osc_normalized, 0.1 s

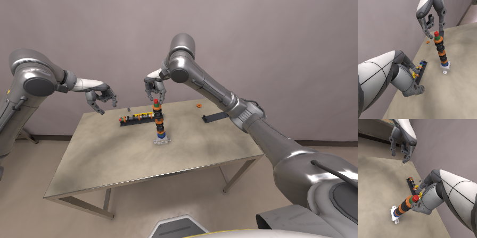R 585 1 1070, -7 6 -100, 69 72 0, 17, tips 15 27 134, 16 75 136, 7 47 77, -11 43 70. L 586 201 1056, -6 -6 -100, -72 70 0, 24, tips 14 -23 134, 17 -79 135, 7 -47 80, -11 -43 71. Base. Camera 135 -14 1403, 68 -13 -72, -19 -98 0

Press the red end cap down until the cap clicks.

[0.011, -0.008, 0.046, 0.000, 0.000, 0.000, 0.68, 0.000, 0.000, 0.000, 0.000, 0.000, 0.000, 0.000, 0.000, 0.000, 0.000, 0.000, 0.000, 0.000, 0.000, 0.000, 0.000, 0.000, 0.000, 0.53, 0.000, 0.000, 0.000, 0.000, 0.000, 0.000, 0.000, 0.000, 0.000, 0.000, 0.000, 0.000, 0.000, 0.000, 0.000]
